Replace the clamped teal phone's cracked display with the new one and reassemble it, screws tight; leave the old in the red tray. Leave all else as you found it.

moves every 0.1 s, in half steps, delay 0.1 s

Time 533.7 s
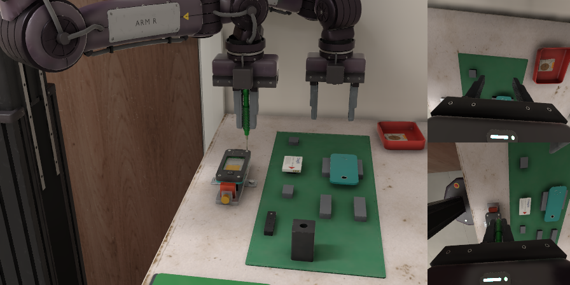C525 R511601482500600500600500502013e441541427 L556610509500600500598500480062e478538539

R498498498502382500500
R498498498502384500500
R498500500500384500500
R498500500500382500500
R498498498500382500500
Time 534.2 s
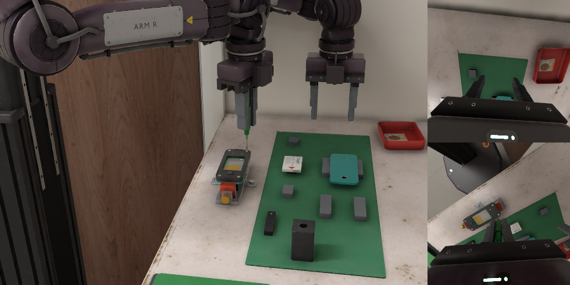C525 R511601482500600500541500591013e440541426 L556610509500600500598500480062e478538539

R498498500500384500500
R498500500500382500500
R498500498500382500500
R498498498500382500500
R498498500500384502500e528496514
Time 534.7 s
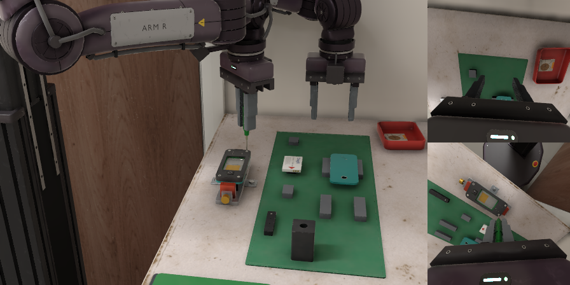C525 R511601482500600500435500576013e442541427 L556610509500600500598500480062e478538539

R496498500500384502500
R498498498500384500500
R498498500500382500500
R498498498500382500500
R496500498500382500500e516498502
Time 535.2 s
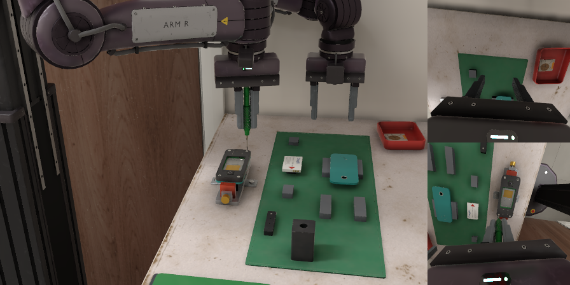C525 R511601482500600500403500475013e451539429 L556610509500600500598500480062e478538539

R496500498502382500500e502500502
R496498500502384500500e502500502
R498498498500384500500e504498500
R498498498500382500500e504500500
R498498498500382498500e502500498
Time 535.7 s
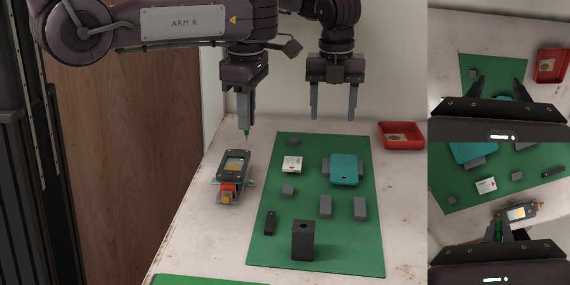C525 R511601482499600500481499402013e451539429 L556610509500600500598500480062e478538539

R498498498500382498500e504500496
R498498498500382500500e502498498
R498500498500384500500e502498500
R498502498502398500500e510500496
R498504498500420500500e514498494
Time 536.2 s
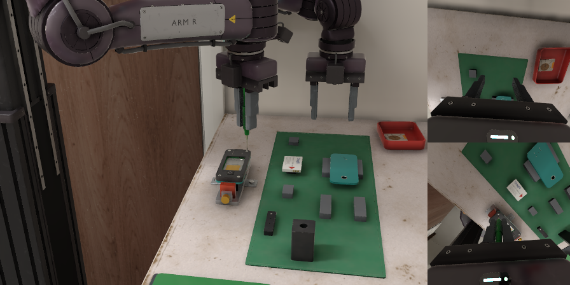C525 R511601482500600500579500438013e451539428 L556610509500600500598500480062e478539539

R498502498500454500500
hold
hold
R498500498500550500500
R498502498500600500500
